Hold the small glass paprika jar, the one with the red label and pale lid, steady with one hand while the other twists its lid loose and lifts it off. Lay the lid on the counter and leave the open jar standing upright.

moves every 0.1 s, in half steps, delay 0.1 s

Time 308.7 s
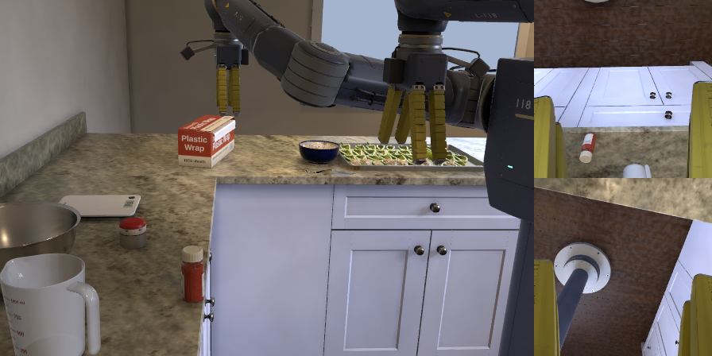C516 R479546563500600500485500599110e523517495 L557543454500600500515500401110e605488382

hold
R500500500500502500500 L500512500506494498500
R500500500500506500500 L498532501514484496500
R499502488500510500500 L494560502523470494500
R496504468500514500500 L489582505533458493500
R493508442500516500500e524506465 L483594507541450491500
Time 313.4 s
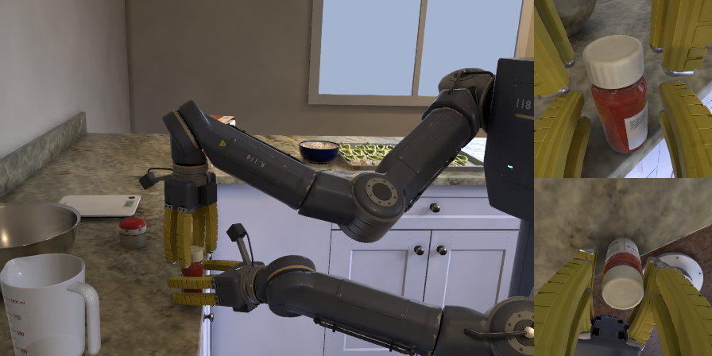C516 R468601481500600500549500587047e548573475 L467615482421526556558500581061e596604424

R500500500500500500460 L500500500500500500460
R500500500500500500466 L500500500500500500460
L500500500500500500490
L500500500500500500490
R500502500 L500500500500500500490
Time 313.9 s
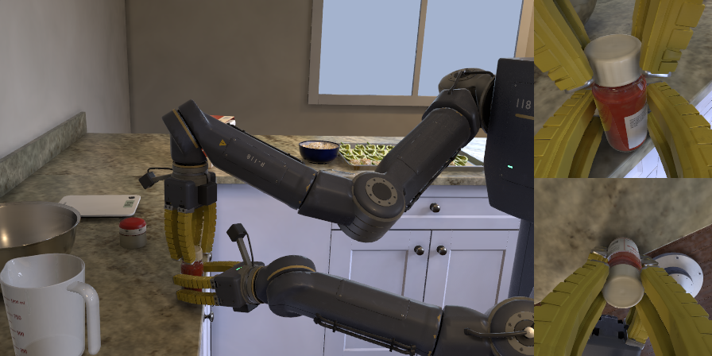C516 R468601481500600500549500587026e548573475 L467614482421526556558500581039e596604423

L500500500500500500490
L500500500500500500490
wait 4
R500506500500488500500
R500510500500474500500
R500510500500454500500
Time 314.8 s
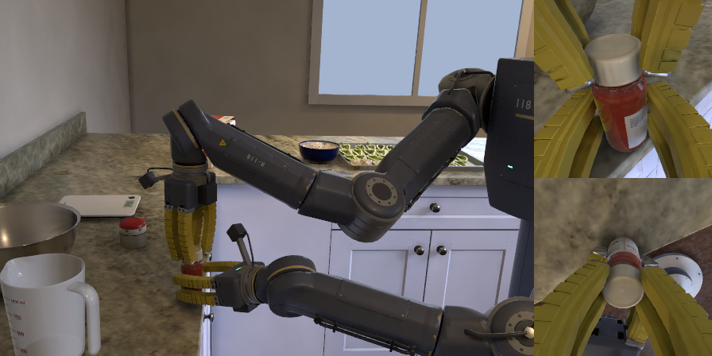C516 R468601481500600500545500589026e548573475 L467614482421526556558500582039e596604424

R500510500500434500500
R500510500500414500500
R500510500502400499500e506488490
R500510500502394499500e503494495
R500510500499394498500e500502500
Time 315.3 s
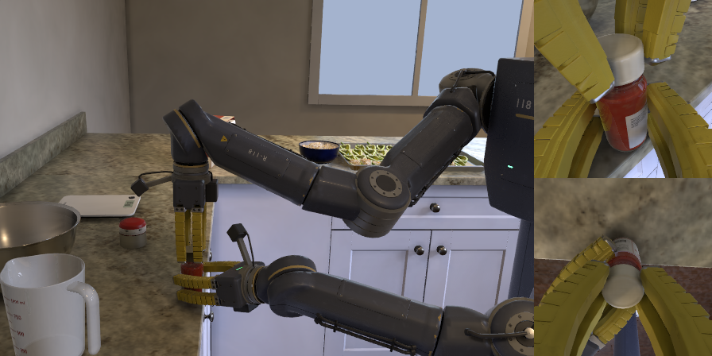C516 R468601481500600500480500598026e549569472 L467615482421526556558500582039e596604424

R500510500499394498500e499506504
R500510500500394500500e501506502
R500512500500394500500e502506501 L500500500
R501512502500396500500e501508502
R501512502502396499500e499508504
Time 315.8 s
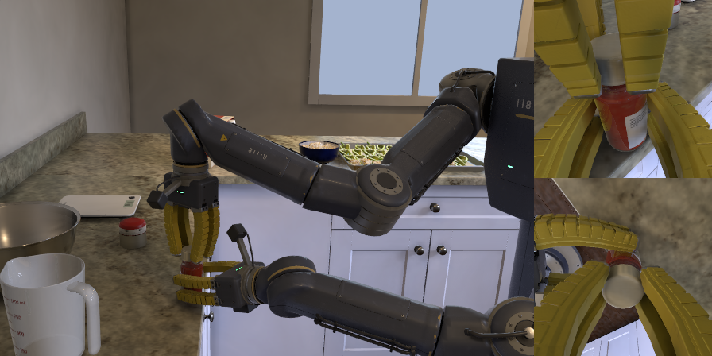C516 R468600481500600500409500542026e549568472 L467615482421526556558500582039e596604424

R501512502502396499500e501508502
R500512500500394500500e501508504
R501512502499394498500e499508504
R501512502500396500500e501508502
R501512502500396500500e501506502
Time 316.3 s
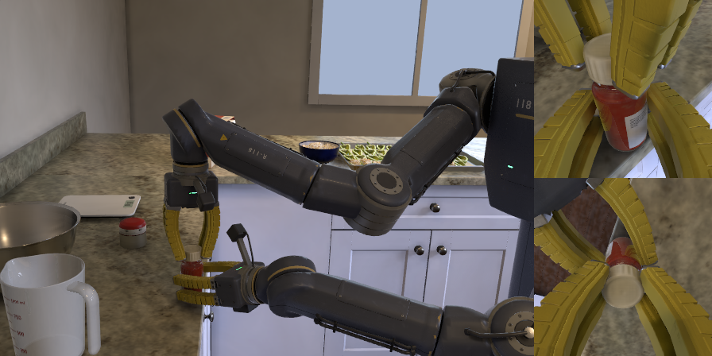C516 R468600481500600500411500454026e549568472 L467615482421526556558500582039e596604424

R500510500500394500500e501508502
R500510500502396499500e499508504
R501510502500396500500e499510504
R501508502500396500500e501504502
R501508502500394500500e501504502
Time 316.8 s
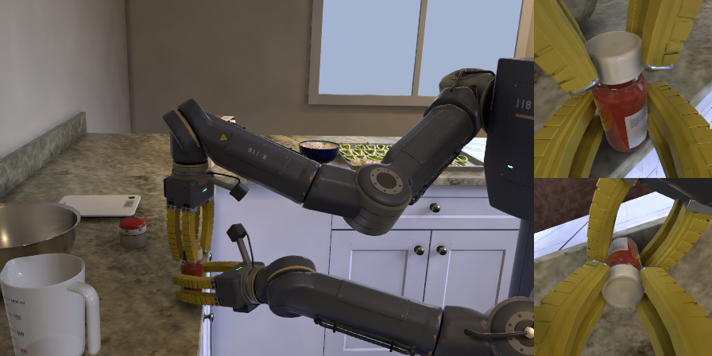C516 R468600481500600500483500401026e549568472 L467615482421526556558500581039e596604423

R500508500500394500500e501504502
R501506502500394500500e499506502
R501506502500396500500e499506504
R500506500500396500500e501502502
R500504500500396500500e500500500
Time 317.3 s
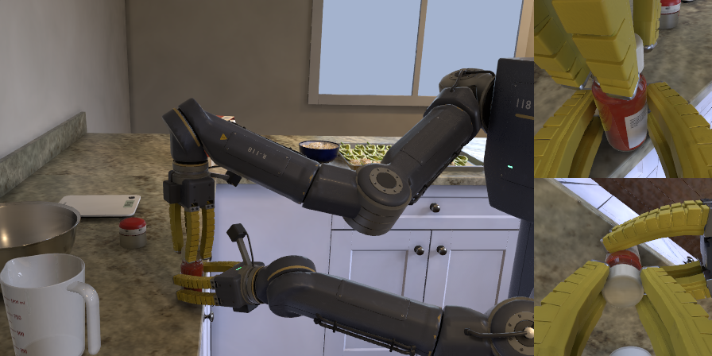C516 R468600481500600500568500427026e549568472 L467615482421526556558500581039e596604423

R500504500500396500500e501502502
R501504502500396500500e499504502
R501502502500406500500e499502502
R498500501500422500500e499502502
R498494501500454500500e498496501
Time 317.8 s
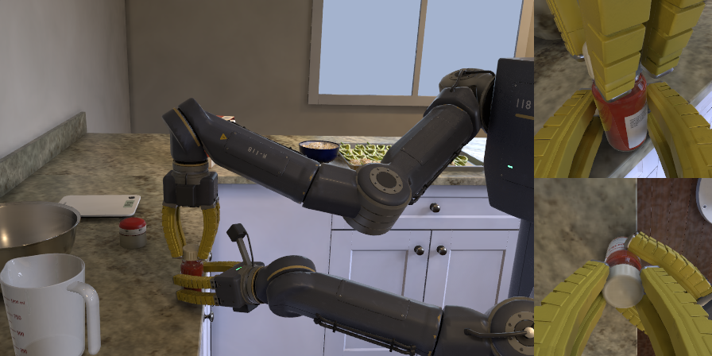C516 R468600481500600500600500505026e549568472 L467615482421526556558500581039e596604423

R500486500500482500500e497488497
R500480500e499484496
R500484500
R500490500
hold
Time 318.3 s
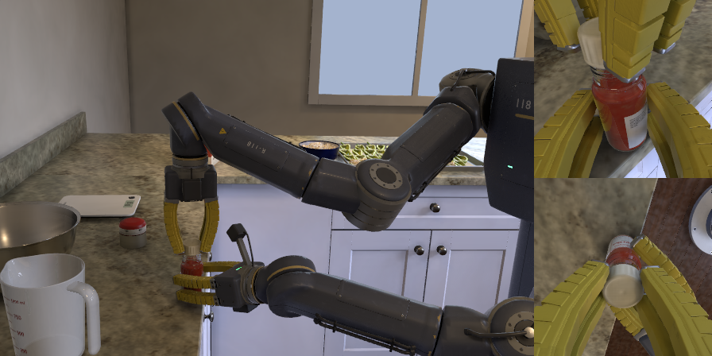C516 R468597481500600500598500519026e549565471 L467615482421526556558500581039e596604423

hold
hold
R491492515
R483482529e481474505
R471480553500502500500e469464514
R462488568500504500500e461466523
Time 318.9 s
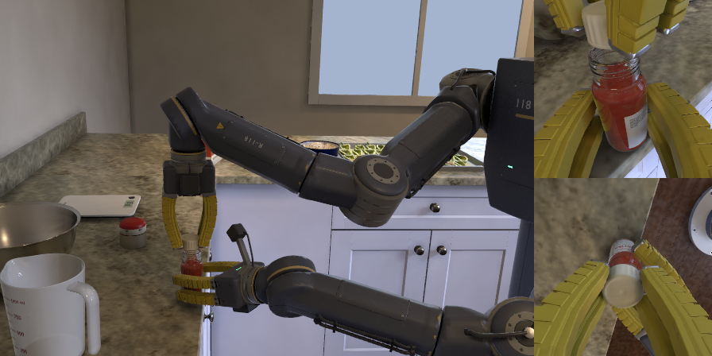C516 R466594485500600500598500519026e545561472 L467615482421526556558500581039e596604423

R453510581e455478533
R453534581501504502500e455502543
R464568561501504502500
R479594537501504502500
R491600515
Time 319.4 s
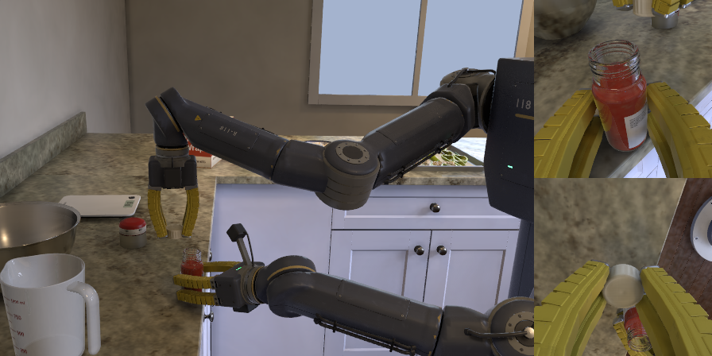C516 R456603503501600500599499515026e536565482 L467615482421526556558500581039e596604423

R497588505
R501566502
R501550502
R502530499500500500500
R499514498500500500531 L500500500500500500529
